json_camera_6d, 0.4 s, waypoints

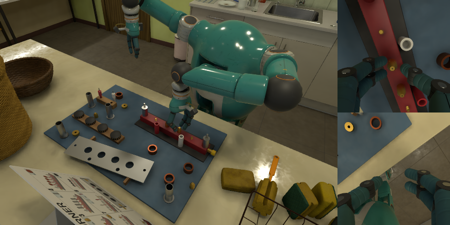R -163 -288 1009, -3 74 67, -38 -63 68, 34, tips 0 -27 146, 12 25 147, -12 25 147. L 42 55 835, -1 79 61, -82 35 -45, 20, tips 0 19 146, 12 -18 147, -12 -18 147. Base. Camera 683, 2 -74 -67
{"right": {"position": [-0.163, -0.288, 1.009], "rotation": [-0.923, 0.242, -0.300, -0.384, -0.630, 0.675], "gripper": 0.034, "thumb": [0.000, -0.027, 0.146], "index": [0.012, 0.025, 0.147], "middle": [-0.012, 0.025, 0.147]}, "left": {"position": [0.042, 0.055, 0.835], "rotation": [0.573, 0.506, -0.645, -0.820, 0.348, -0.455], "gripper": 0.020, "thumb": [0.000, 0.019, 0.146], "index": [0.012, -0.018, 0.147], "middle": [-0.012, -0.018, 0.147]}, "base": [0.000, 0.000, 0.000]}

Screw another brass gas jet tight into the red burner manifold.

{"right": {"position": [-0.163, -0.287, 1.010], "rotation": [-0.923, 0.244, -0.298, -0.384, -0.630, 0.675], "gripper": 0.035, "thumb": [0.000, -0.027, 0.146], "index": [0.012, 0.025, 0.147], "middle": [-0.012, 0.025, 0.147]}, "left": {"position": [0.043, 0.058, 0.837], "rotation": [0.994, 0.075, -0.083, -0.111, 0.607, -0.787], "gripper": 0.020, "thumb": [0.000, 0.019, 0.146], "index": [0.012, -0.018, 0.147], "middle": [-0.012, -0.017, 0.147]}, "base": [0.000, 0.000, 0.000]}
